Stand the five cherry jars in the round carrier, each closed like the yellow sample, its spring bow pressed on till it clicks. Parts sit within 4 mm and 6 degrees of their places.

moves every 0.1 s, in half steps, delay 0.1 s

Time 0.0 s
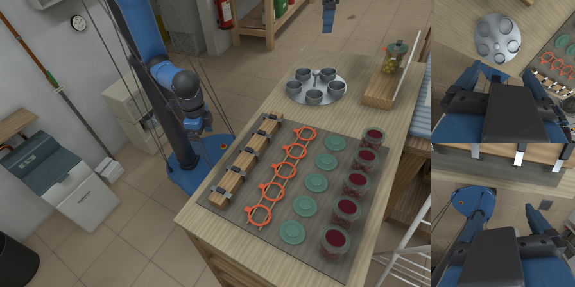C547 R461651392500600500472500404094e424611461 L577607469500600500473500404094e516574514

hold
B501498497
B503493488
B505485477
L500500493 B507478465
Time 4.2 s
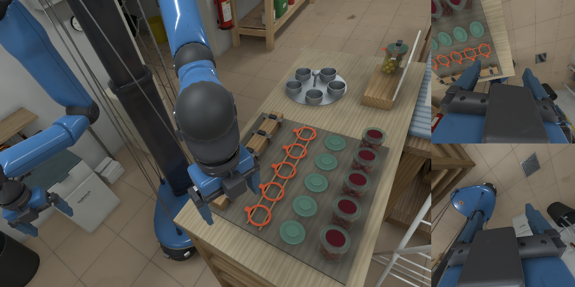C547 R348651331500600500414500449094e368611406 L485607308500600500414500449094e472574383

R555494517 L547500530479494495500
R574490523 L568518548490492495486
R584490525 L582530557497488497500
R587492525 L586532559501488499500
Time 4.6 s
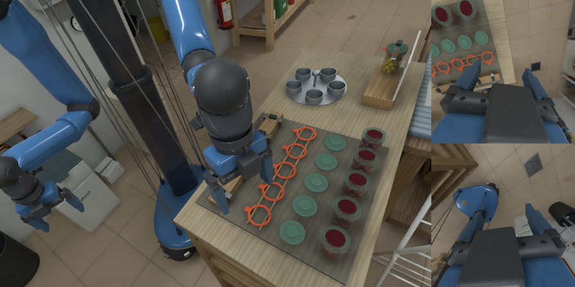C547 R359650334500600500414500449094e368610411 L495608313504599486416496445094e475584392

R577492520 L586534559504488499500
R563494517 L583534559504488499500
R545496512 L582534560506488500500
R528496509 L583534562506486500500
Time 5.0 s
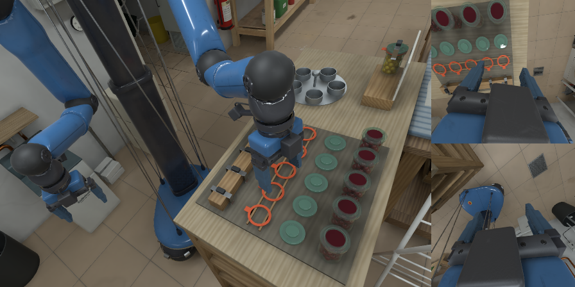C547 R376648339499600500414499449094e364610415 L514615326506599488422497438080e482589401

R517498506 L585534560503486500500
R511498503 L586534562503488500500
L585534563506488500500
L585534560504488502500
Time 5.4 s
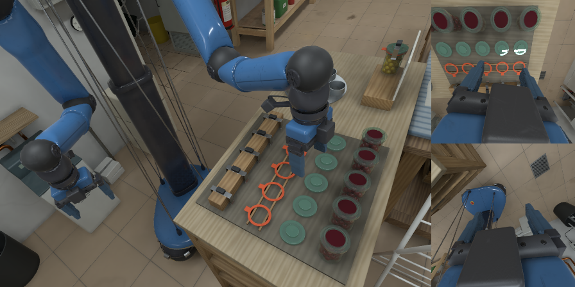C547 R381648340500600500414500449094e363610415 L533623340506599491428499430080e489592408

L583534559503488500500
L583532559503488500500
L585532560503488500500
L585532560501488499500
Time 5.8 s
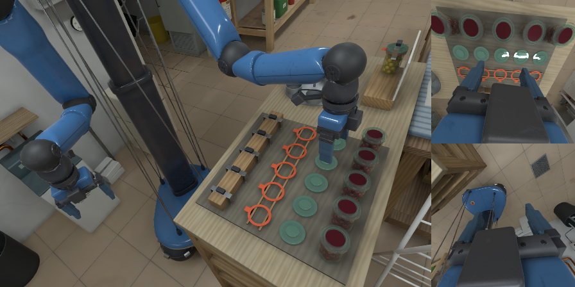C547 R381648340500600500414500449094e363610415 L552631353506600495435500424080e496592413

L585534560499488499500
L585534560497488497500
L583532559499488496500
L582532557500488497500
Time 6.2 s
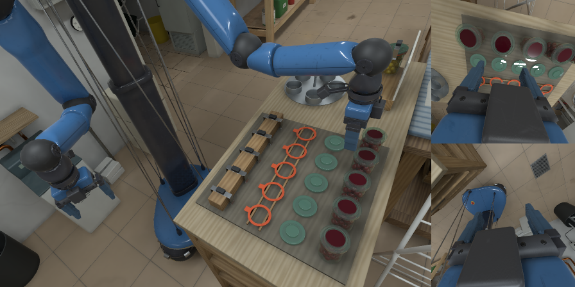C547 R381648340500600500414500449094e363610415 L568637365506600495441500419080e505590419

L574530551500488497500
L563526543499490496500
L544522529
L526518519499496499500
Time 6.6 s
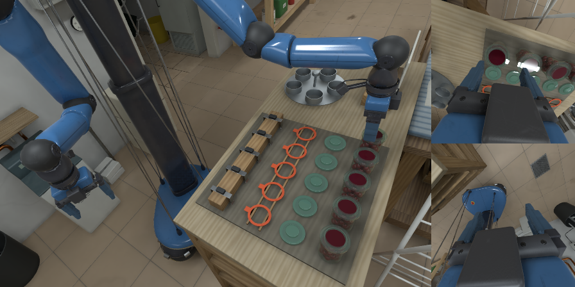C547 R381648340500600500414500449094e363610415 L587645378509600495450500414080e514585422

L513512507
L501508501
L499504499
hold
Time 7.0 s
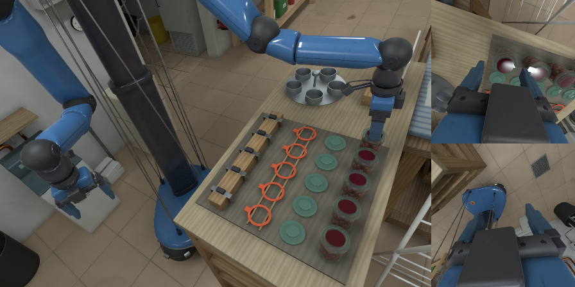C547 R381648340500600500414500449094e363610415 L591648380509599495451500413080e516583422

hold
hold
L499512496499500496500
L499526490497500494500
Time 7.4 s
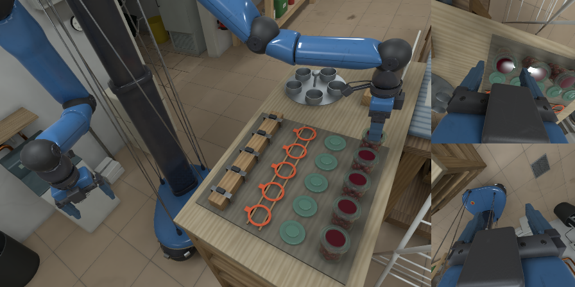C547 R381648340500600500414500449094e363610415 L591649380510599495451500413080e516583422

L497532491
L500528494499500499500
L501522499
L500516500499500499460
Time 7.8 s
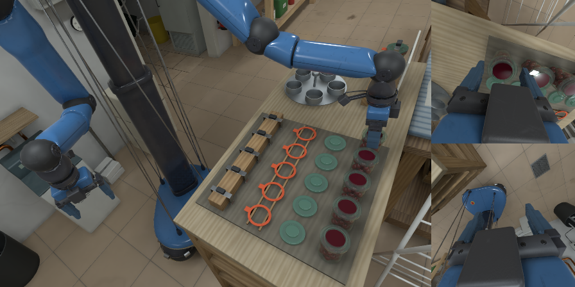C547 R381648340500600500414500449094e363610415 L591656378512599494451500413080e516583422

L499510501500500500460
L499506501500500500460
L500502500500500500460
L500502500500500500490
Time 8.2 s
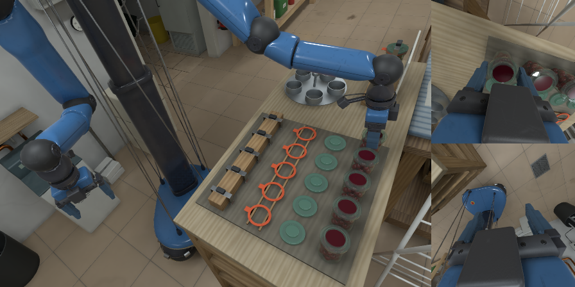C547 R381648340500600500414500449094e363610415 L591658379512599493451500413065e516583422

L500502500500500500490
L500502500500500500490
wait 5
L498484504
L497466514500498500500
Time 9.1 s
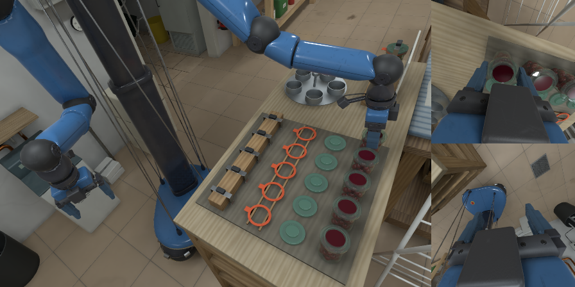C547 R381648340500600500414500449094e363610415 L591658379512599493451500413065e516583422

L495446538500492500500
L487438568500486500500
L481444593500480500500
L477458604500478500500
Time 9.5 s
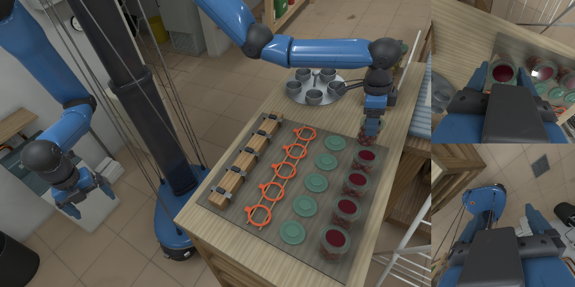C547 R381648340500600500414500449094e363610415 L589648387512599494456500410065e511590428

L479466608500478500500
L482470608500476500500
L482470608501476499500
L479470608503476500500
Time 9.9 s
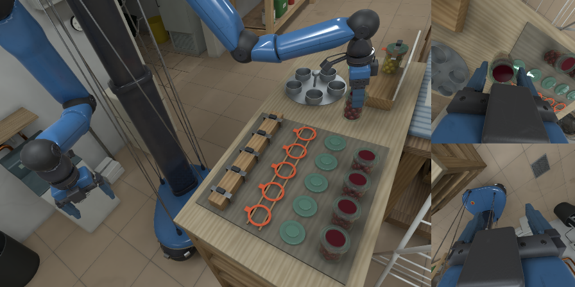C547 R381648340500600500414500449094e363610415 L585640410513599496472500404065e503598439

L477470610501476501500
L479474611500476500500
R499500501 L479482611500476500500
L479488611500476500500
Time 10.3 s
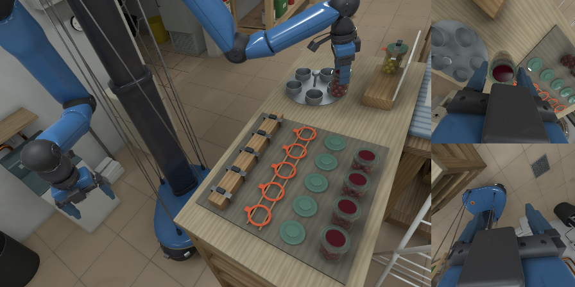C547 R381648340500600500414500449094e363610415 L580634434514599498490500401065e498602448

L480494613500476500500
L477502613501476501500
L479504611503476500500
L479502611501476499500
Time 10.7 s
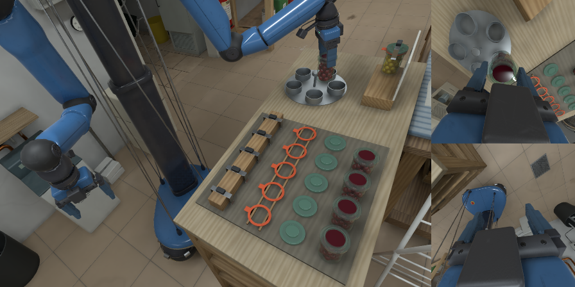C547 R381648340500600500414500449094e363610415 L576633455514599500506499400065e493604456

L477502613500476500500
L477504610500476500500
L480504599501480499500
L484502584503482500500
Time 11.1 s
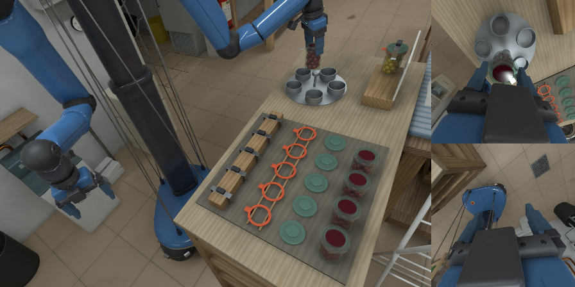C547 R381648340500600500414500449094e363610415 L572635480513599503524500403065e491605463

L487502562501486501500
L492502541500490500500
L495500524
L497500511
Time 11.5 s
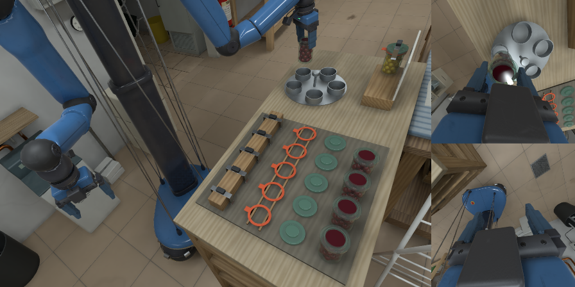C547 R381648340500600500414500449094e363610415 L568636497513599505536500407065e490605467

hold
hold
hold
L500512500500498500500
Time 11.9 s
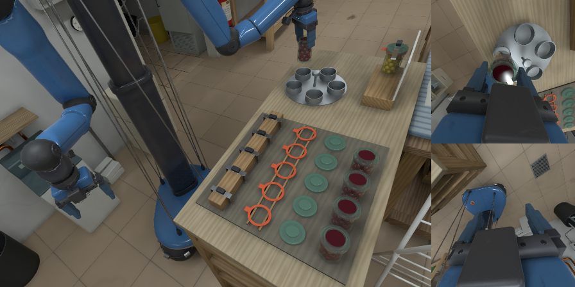C547 R381648340500600500414500449094e363610415 L568637498513599505536500407065e490605467

L500530500
L500542500
L500546500
L499546499
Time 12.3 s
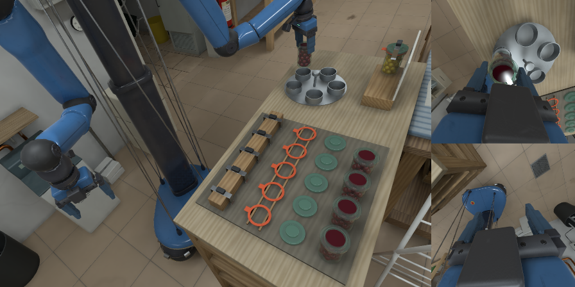C547 R381648340500600500414500449094e363610415 L568644499513599505537500407065e489605467

L499546499
L500544500
L499538501
L497526500
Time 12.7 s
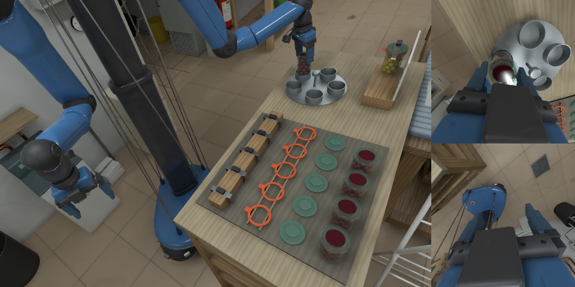C547 R381648340500600500414500449094e363610415 L568655498513599505537500407065e487606466

L499512499
L500502500
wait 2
L499500499500500500515
hold
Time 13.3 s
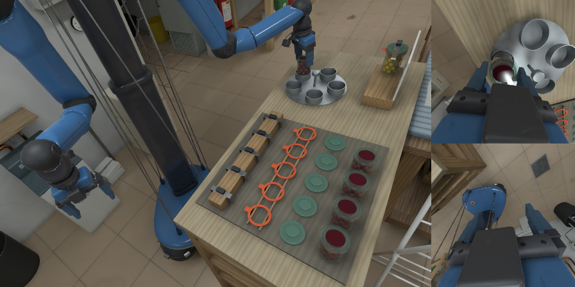C547 R381648340500600500414500449094e363610415 L568658499513599505537500407065e487606466

hold
hold
hold
hold
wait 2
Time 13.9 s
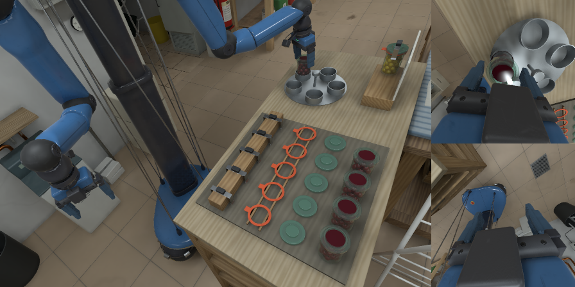C547 R381648340500600500414500449094e363610415 L568658498513599505537500407080e487606466

L500482500
L500464494500502500500
L504444472500506500500
L504436446500512500500
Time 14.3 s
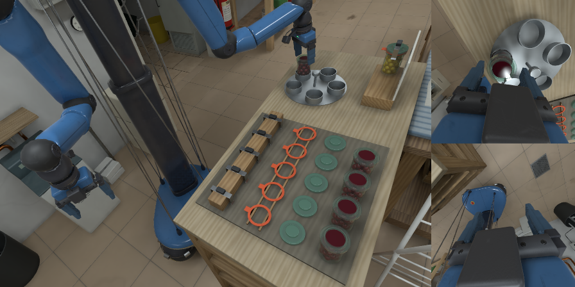C547 R381648340500600500414500449094e363610415 L568653497513599505536500407080e487606466

L505448421501518501500
L507468403500522503500
L508486393499522501500
L507498391499524501500
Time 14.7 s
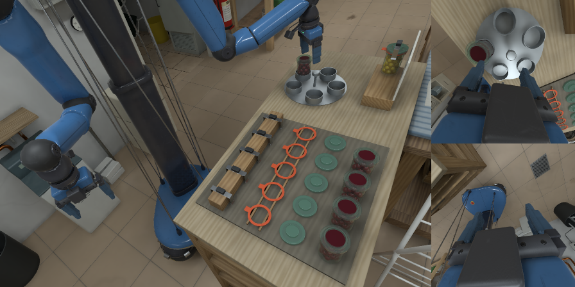C547 R381648340500600500414500449094e363610415 L570643479513599504523501403080e487606461

L507502391500524503500
L508502393499524501500
L508504393497524503500
L507504391497524503500
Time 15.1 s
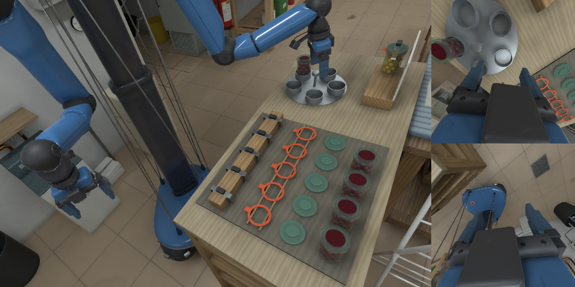C547 R381648340500600500414500449094e363610415 L571643455512599501505501400080e487607455

L509502390499524501500
L509502390500524500500
L508502393499524501500
L507502394499524501500
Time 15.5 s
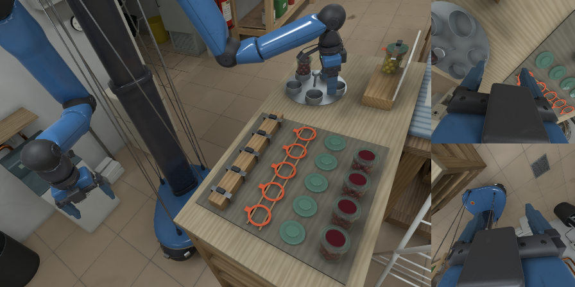C547 R381648340500600500414500449094e363610415 L573644430511599499486501401080e490605449

L508502393499524501500
L507502391500524503500
L508502393500522503500
L508502393500522500500
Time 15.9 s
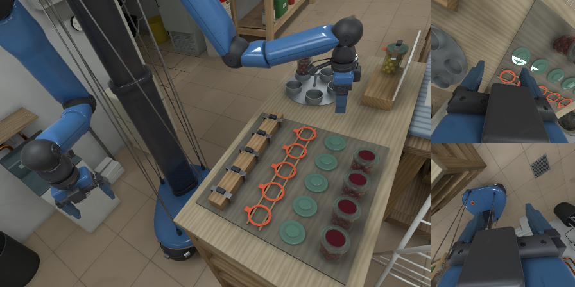C547 R381648340500600500414500449094e363610415 L574645406508600498468501405080e496602440

L507502391500524500500
L507502391499524501500
L507502394499524501500
L507502397499524501500
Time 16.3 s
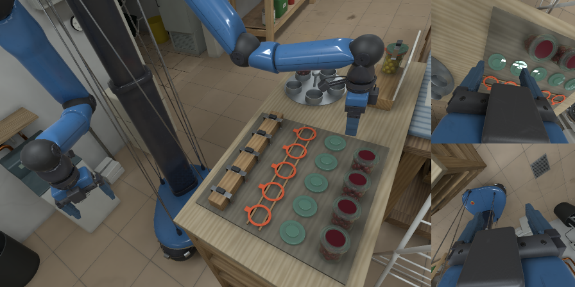C547 R381648340500600500414500449094e363610415 L576646385507600497454501411080e503595428

L507502408500520500500
L506502422500516500500
L504506444500512500500
L502508465499508501500
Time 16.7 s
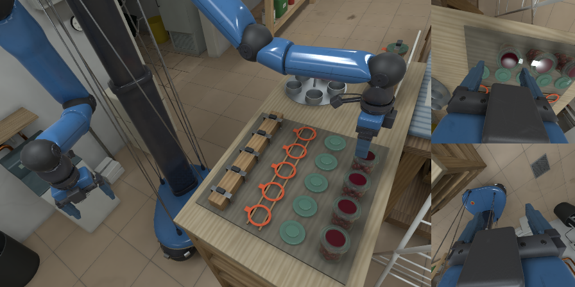C547 R381648340500600500414500449094e363610415 L577647363506600497440501420080e510584415

L502508484497504500500
L502508496499502499500
hold
hold
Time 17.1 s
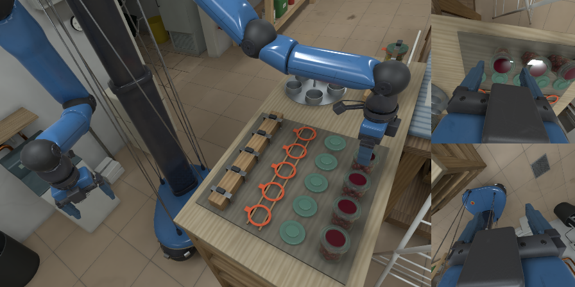C547 R381648340500600500414500449094e363610415 L578649360506600496438500422080e512580412

hold
hold
L500512503
L500526503
L500532503
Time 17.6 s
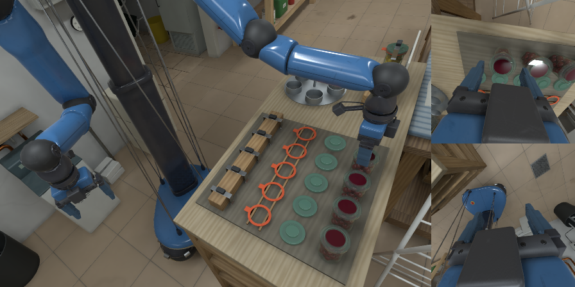C547 R381648340500600500414500449094e363610415 L578651360506600496438500422080e512580412

L501528501
L501522501
L500516500500500500460
L500510500500500500460
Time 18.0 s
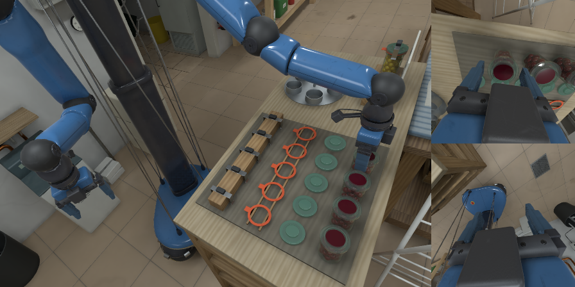C547 R381648340500600500414500449094e363610415 L578657360506600496438500422080e514578411

L500506500500500500460
L500504500500500500460
L499502501500500500490
L499502501500500500490
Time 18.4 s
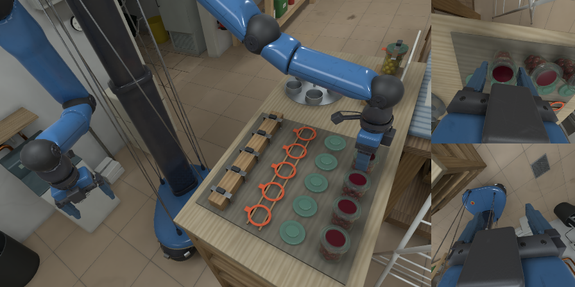C547 R381648340500600500414500449094e363610415 L578658360506600496438500422065e515577410

L499502501500500500490
hold
hold
hold
hold
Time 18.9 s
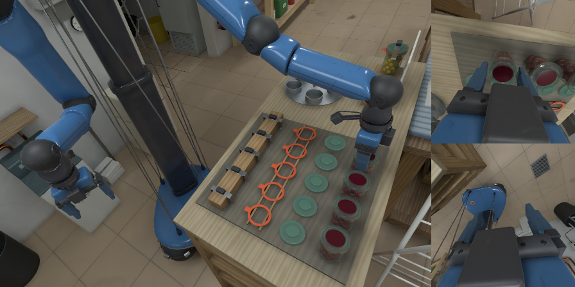C547 R381648340500600500414500449094e363610415 L578658360506600496438501422065e514578411

hold
L501486504
L501468513499498501500
L506448538500490500500
L507444571500484500500
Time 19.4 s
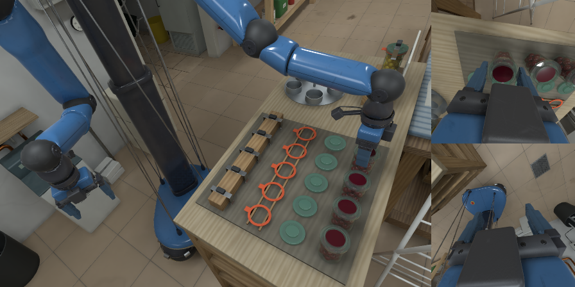C547 R381648340500600500414500449094e363610415 L578653362505600496439500421065e513580413

L509458594500482500500
L511478605500480500500
L513490609500478500500
L513496609500476500500
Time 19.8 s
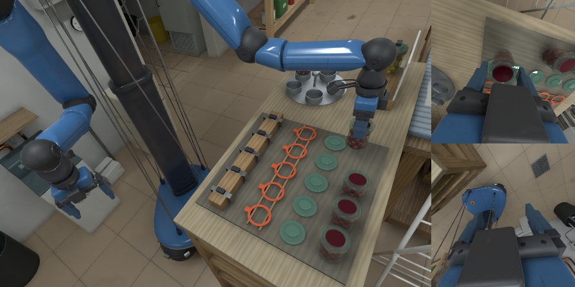C547 R381648340500600500414500449094e363610415 L580646383506600496451500413065e508590424

L513498609500476500500
L513496609500478500500
L511496611503478500500
L511496611503478500500
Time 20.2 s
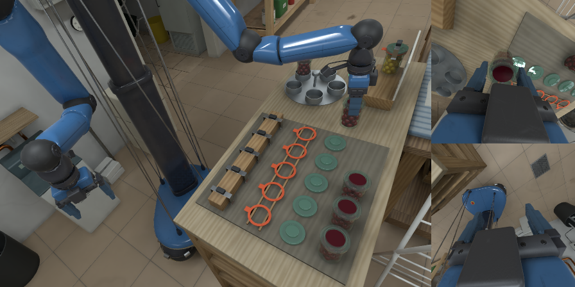C547 R381648340500600500414500449094e363610415 L583646407507600497467500406065e505596436

L510498609500478500500
L511498608500478500500
L511500611500476500500
L513498609500476500500
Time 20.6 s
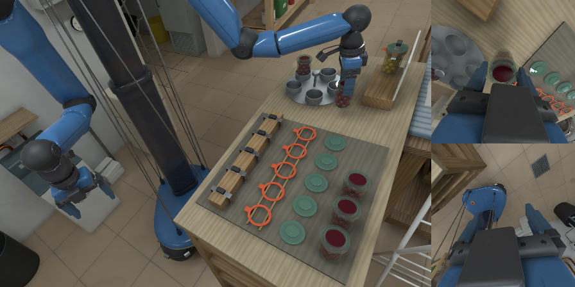C547 R381648340500600500414500449094e363610415 L586646432507600499484500401065e504599445

L511498608501478499500
L511496608501478499500
L510496609500478500500
L511498608500478500500
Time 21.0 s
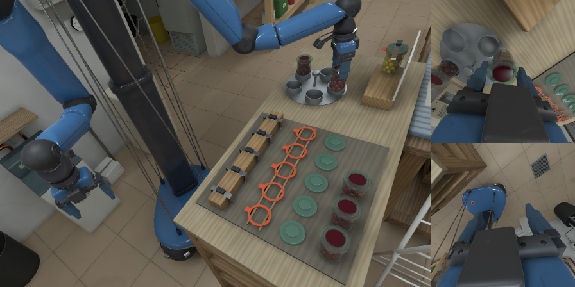C547 R381648340500600500414500449094e363610415 L589646456507600500501500400065e505599454

L511498608500478500500
L510498606501478501500
L510498595501480499500
L508498581501484499500
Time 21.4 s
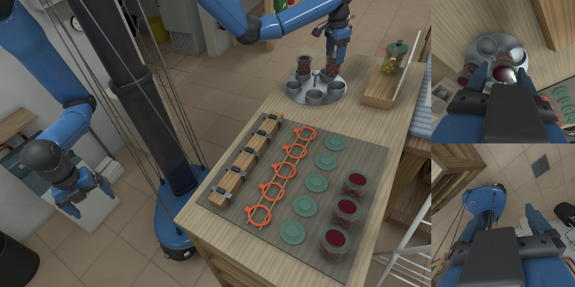C547 R381648340500600500414500449094e363610415 L591647479506600501518500402065e509596463

L506502558500488500500
L503504535500492500500
L500506517
L500504506501498499500
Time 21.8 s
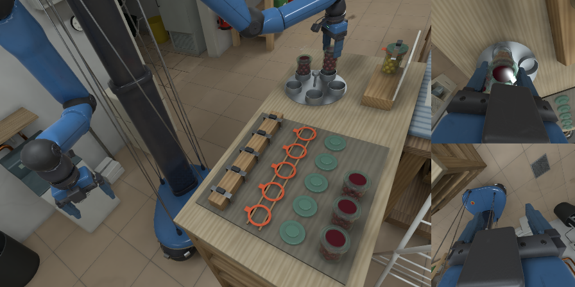C547 R381648340500600500414500449094e363610415 L593648491506600501526500403065e512593469

L499502499
hold
hold
L500496500
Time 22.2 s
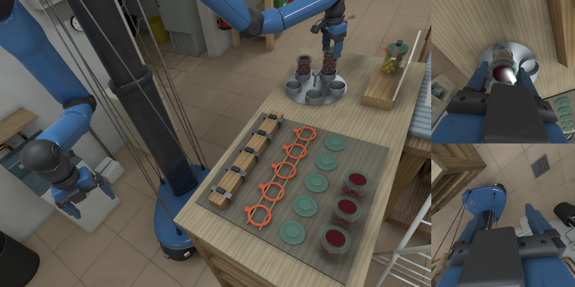C547 R381648340500600500414500449094e363610415 L593649491507600502526500404065e511593469

L500498500
L499512499
L497526497
L500532497
L499532499
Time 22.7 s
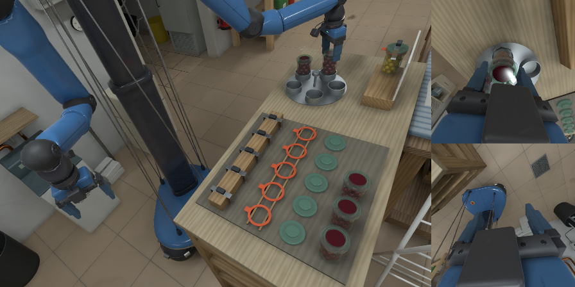C547 R381648340500600500414500449094e363610415 L593652491507600502526500404065e511593469

L499524499
L499512499
hold
hold
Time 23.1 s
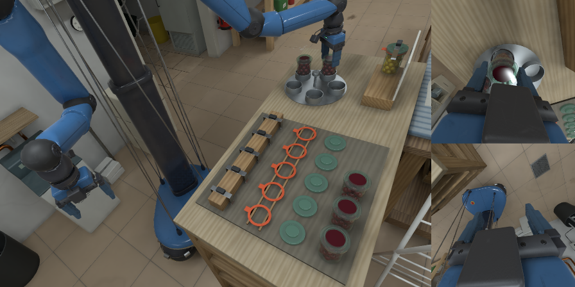C547 R381648340500600500414500449094e363610415 L593658491507600502526500404065e511593469

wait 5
L499498499499500501515
hold
hold
hold
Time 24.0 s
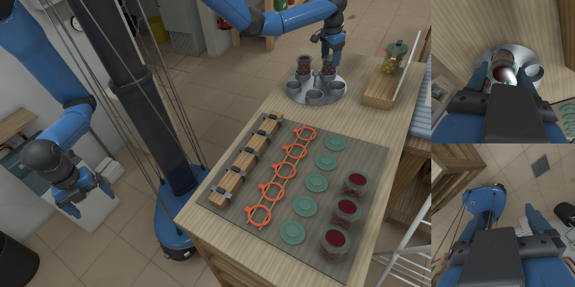C547 R381648340500600500414500449094e363610415 L593658491506600502526500404070e512593469

L500498500
hold
hold
hold
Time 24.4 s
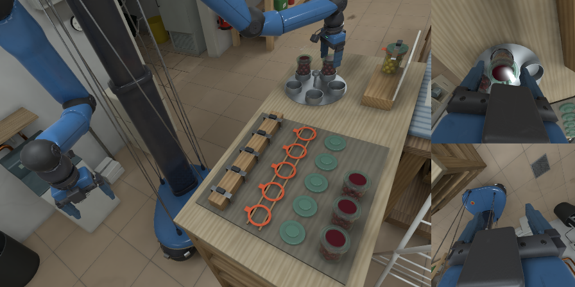C547 R381648340500600500414500449094e363610415 L593658490506600502526500404080e512593469

hold
L499482499
L497464491501502499500
L494446470501508499500
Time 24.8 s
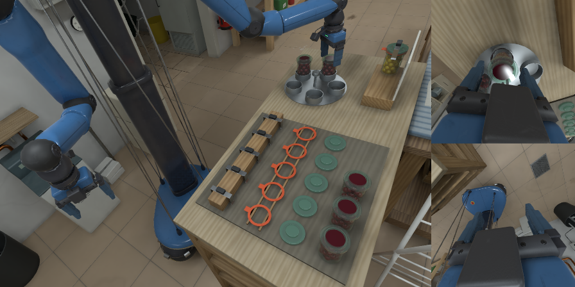C547 R381648340500600500414500449094e363610415 L593655490507600502526500403080e512593469

L490436446500512500500
L487446422500516500500
L481468402500520500500
L482486393500522500500
